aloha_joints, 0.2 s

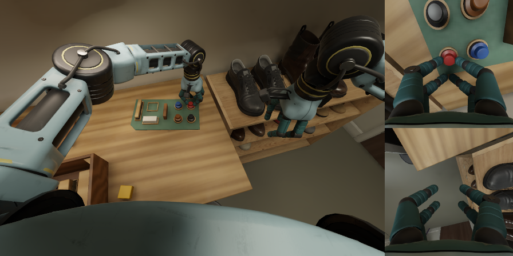R joints 81 64 -68 132 -84 103 -112, 354 -211 996, 0 0 -100, 100 0 0, 38, tips 18 -27 131, 19 27 131, -19 27 131, -19 -26 131. L joints 89 6 -111 55 -78 72 127, 566 42 833, 0 0 -100, 17 99 0, 19, tips 19 18 131, 19 -17 131, -19 -9 128, -19 8 128. Torso joints 670. Base. Camera 121 4 1353, 50 4 -87, 8 -100 0
[1.552, 0.100, -1.942, 0.953, -1.368, 1.255, 2.225, 0.17, 0.019, 0.018, 0.131, 0.019, -0.017, 0.131, -0.019, -0.009, 0.128, -0.019, 0.008, 0.128, 1.419, 1.124, -1.191, 2.304, -1.459, 1.798, -1.962, 0.34, 0.018, -0.027, 0.131, 0.019, 0.027, 0.131, -0.019, 0.027, 0.131, -0.019, -0.026, 0.131, 0.670, 0.000, 0.000, 0.000]

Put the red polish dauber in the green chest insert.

[1.576, 0.111, -1.933, 0.975, -1.362, 1.273, 2.233, 0.26, 0.019, 0.022, 0.131, 0.019, -0.022, 0.130, -0.019, -0.019, 0.130, -0.019, 0.019, 0.130, 1.420, 1.125, -1.191, 2.305, -1.458, 1.798, -1.961, 0.34, 0.018, -0.028, 0.131, 0.019, 0.027, 0.131, -0.019, 0.027, 0.131, -0.019, -0.027, 0.131, 0.670, 0.000, 0.000, 0.000]
